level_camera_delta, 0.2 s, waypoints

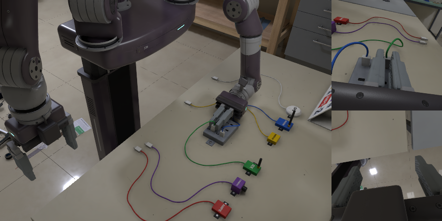R -238 490 405, 0 100 0, -63 0 -78, 94. L 160 670 691, -62 16 -77, -78 -1 63, 13. Base. Camera 717, 0 66 75, 100 0 0

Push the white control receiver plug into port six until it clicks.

R500500500 L499507501501500499488 B500500500
